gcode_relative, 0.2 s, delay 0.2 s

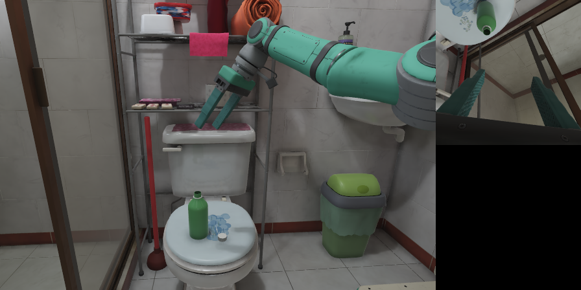R 656 -179 424, 52 -16 -84, 58 78 21, 80. Camera 687 536 572, -8 -96 -29, -100 8 0

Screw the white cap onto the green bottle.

G91 G1 X-11.2 Y-6.4 Z-41.0 A-10.8 B6.9 C18.9 S67.0
